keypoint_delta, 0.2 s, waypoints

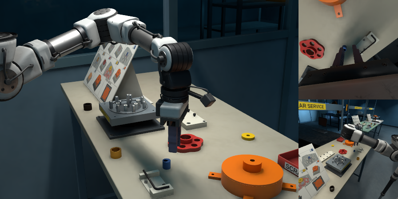R 53 406 816, -1 100 0, -29 0 -96, 26. Base. Camera 490, -1 33 94, 100 3 0

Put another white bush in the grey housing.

R525508451507500499499500502 B500500500
